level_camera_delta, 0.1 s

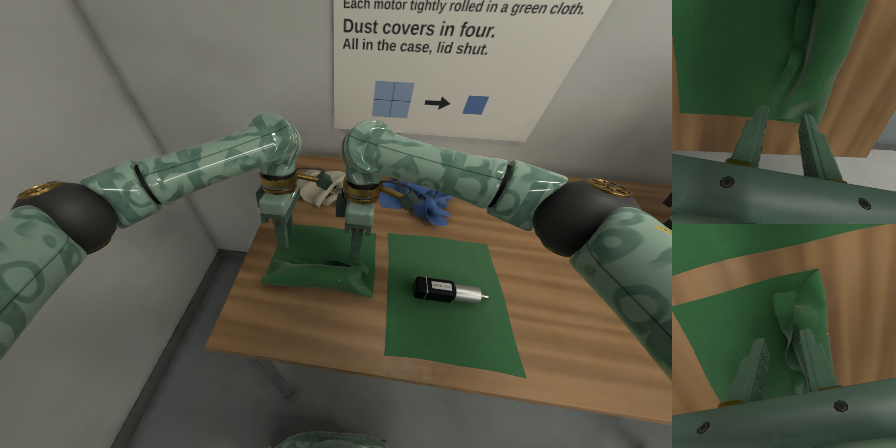R 43 431 321, -3 98 -19, -14 -20 -97, 31. L -109 434 346, -3 98 -20, -13 -21 -97, 31. Base. Head 3 49. Camera 521, 0 75 66, 100 0 0

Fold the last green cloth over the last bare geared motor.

R500500500500500500500 L500500500 B500498497
